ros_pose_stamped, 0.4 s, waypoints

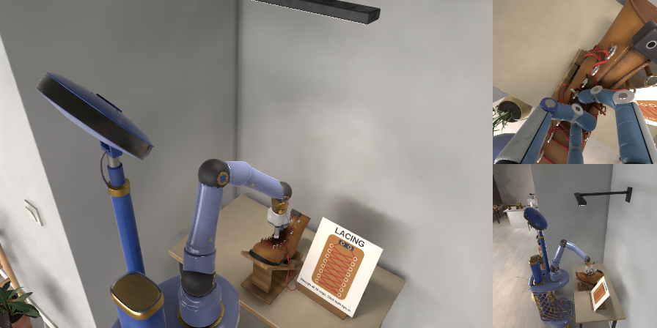R 500 -4 1023, 18 14 -97, 2 -99 -14, 16, tips 0 20 106, 13 7 134, -10 8 134. Base. Camera -517 -618 2174, 65 50 -57, 62 -79 2
pose: {position: {x: 0.5004, y: -0.0043, z: 1.0229}, orientation: {x: -0.993, y: -0.004, z: -0.093, w: 0.069}}
gripper: {position: 0.0163}
thumb: {thumb_x: 0.0000, thumb_y: 0.0204, thumb_z: 0.1063}
index: {index_x: 0.0128, index_y: 0.0071, index_z: 0.1343}
middle: {middle_x: -0.0105, middle_y: 0.0082, middle_z: 0.1335}
base: {forward: 0.0000, left: 0.0000, turn_left: 0.000}

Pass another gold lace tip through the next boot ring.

pose: {position: {x: 0.4976, y: -0.0069, z: 1.0398}, orientation: {x: -0.994, y: -0.002, z: -0.089, w: 0.068}}
gripper: {position: 0.0179}
thumb: {thumb_x: 0.0000, thumb_y: -0.0157, thumb_z: 0.1318}
index: {index_x: 0.0162, index_y: 0.0090, index_z: 0.1334}
middle: {middle_x: -0.0150, middle_y: 0.0097, middle_z: 0.1331}
base: {forward: -0.0001, left: -0.0002, turn_left: 0.000}
